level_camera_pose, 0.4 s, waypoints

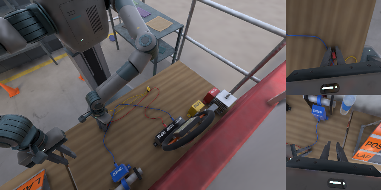R -319 582 57, 16 97 -17, -74 0 -68, 25. L -256 747 236, -12 98 -18, -83 0 55, 19. Base. Camera 763, -2 85 53, 100 2 0
R420646264516597483426500432025 L436687309488598482417500555019 B500500500

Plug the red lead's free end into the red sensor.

L441687315488598482417500555019
